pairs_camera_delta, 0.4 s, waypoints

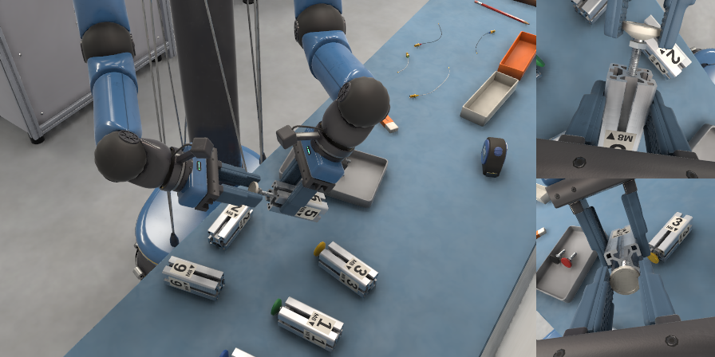R -28 19 950, 86 23 46, 9 81 -58, 29. L 33 32 979, -49 65 57, -17 -72 68, 40. Camera 870, 0 -69 -73

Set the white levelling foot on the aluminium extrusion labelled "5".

R: position x=+0 y=+0 z=+1 rotation rx=+41.8 ry=+11.6 rz=+22.7 grip=-29 | L: position x=+0 y=-1 z=+0 rotation rx=-0.1 ry=+0.2 rz=+0.0 grip=-40
